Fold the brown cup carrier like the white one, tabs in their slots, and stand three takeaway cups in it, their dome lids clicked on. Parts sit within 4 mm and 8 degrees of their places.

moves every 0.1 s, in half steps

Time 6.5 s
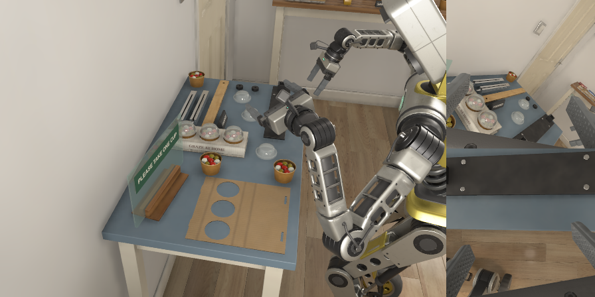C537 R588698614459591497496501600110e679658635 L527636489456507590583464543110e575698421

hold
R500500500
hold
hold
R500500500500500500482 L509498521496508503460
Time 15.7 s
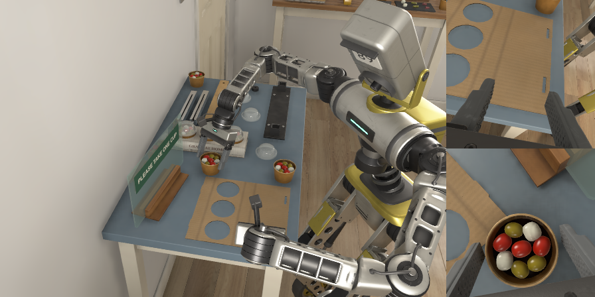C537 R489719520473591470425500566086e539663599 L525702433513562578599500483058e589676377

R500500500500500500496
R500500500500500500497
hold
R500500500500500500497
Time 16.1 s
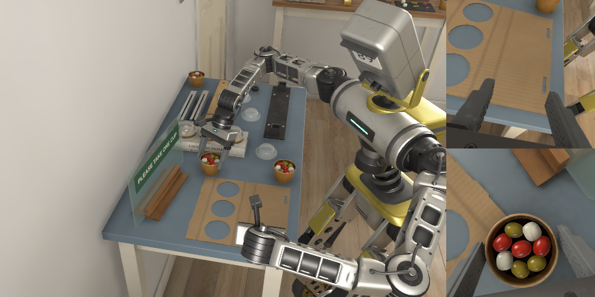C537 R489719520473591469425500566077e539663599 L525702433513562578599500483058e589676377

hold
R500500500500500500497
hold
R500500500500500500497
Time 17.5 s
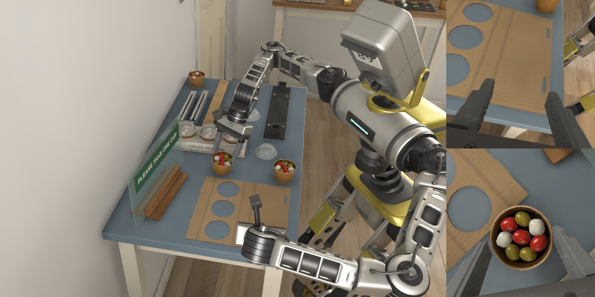C537 R502714521472591470425499566070e545660604 L526702433513562578599500483058e589676377

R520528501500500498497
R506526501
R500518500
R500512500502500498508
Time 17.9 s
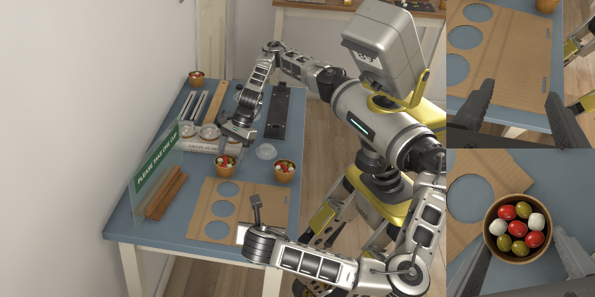C537 R505718521472591469425500566069e546660605 L526702433513562578599500483058e589676377

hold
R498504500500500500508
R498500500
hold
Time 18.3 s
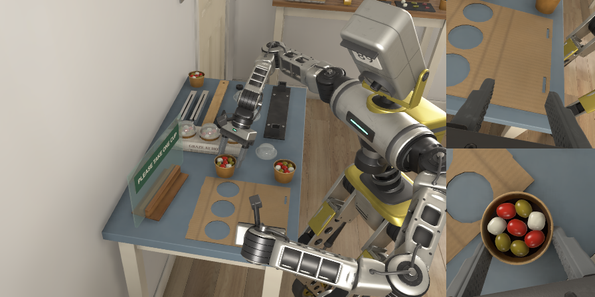C537 R505719521473591469425500566068e546661604 L526702433513562578599500483058e589676377

hold
R500500500500500500524
hold
hold
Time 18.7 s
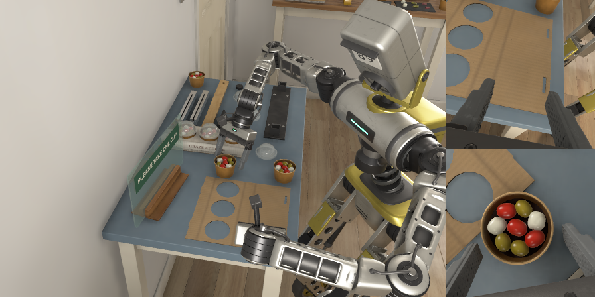C537 R505719521473591469425500566092e546661604 L525702433513562578599500483058e589676377

hold
R498496498 L500502500
R498478498500498500500 L499510506
R497460490502494500500 L499522510
R487462455502486500500 L501540508500502500500
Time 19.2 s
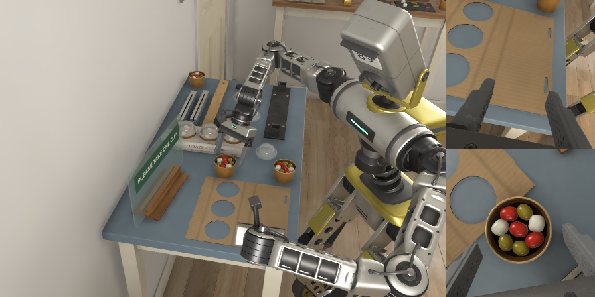C537 R505715520474591469424500565092e545660604 L525705434513562578599500483058e588677377

R476474419502480498500e423514441 L501554504
R469484401503478495500 L498550500
R469488397504476497500 L500534500
R469494397502476498500 L500516500
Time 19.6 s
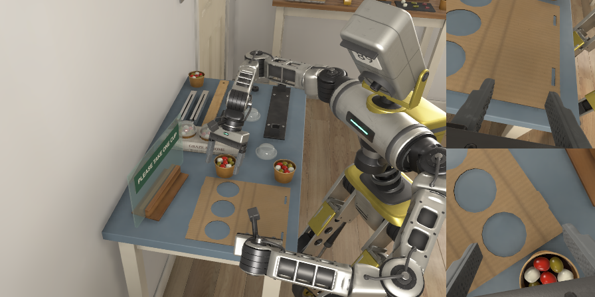C537 R499710500481593468414500551092e527664588 L525714435514562578598500482058e589681379

R469496397502476498500
R469498397502476498500
R469500397502476500500 L500500500
R469504401502476500500
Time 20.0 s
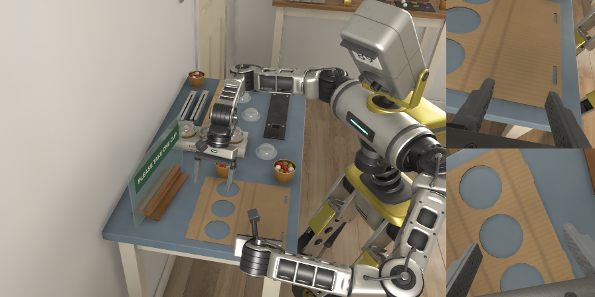C537 R492710477489594466406501534092e515666565 L525715435514562577598500482058e589681379

R472508405502476498500
R473512411502478498500
R474514419502482500500
R478514434502486500500
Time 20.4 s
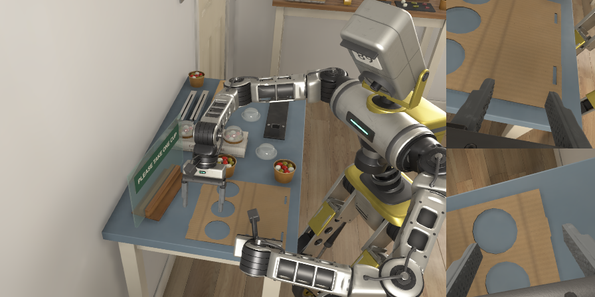C537 R486712457497594467402503518092e511667543 L525715435514562577598500482058e589681379

R483510454500488500500
R491506477
hold
hold
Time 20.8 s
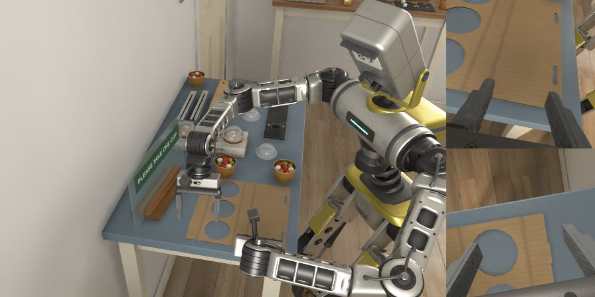C537 R484714451499595467401503513092e511667536 L525715435514562577598500482058e589681379

hold
R498512500512500498483 L501516510
R498526500522500497500 L503534520
R500534498528500498500 L505546520
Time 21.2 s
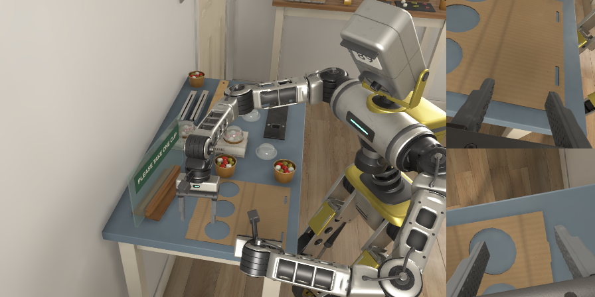C537 R483716451500597475401503513075e512666531 L526719437514562578598500482058e589683380

R500536500532498497500 L504546516500502500500
R500538500534498495500 L501540508
R498538502530500496500 L500532502
R498532502518500499500 L500522500
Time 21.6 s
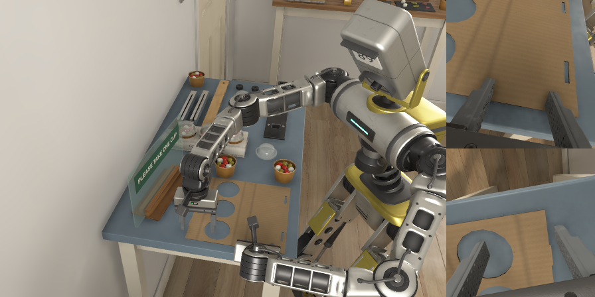C537 R483725451503600498401503513075e516666516 L526725439514561578598500482058e588686382

R498526500
R498516498
R500506498 L504522497
hold
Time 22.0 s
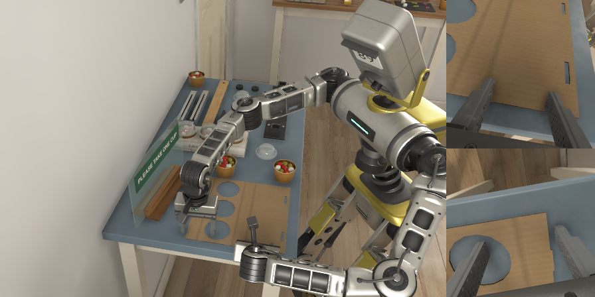C537 R483728452502600501401502513075e517667514 L526725440515560579598500482058e588686382

hold
R508504497
R514502496498500498500
R512498496484500498500
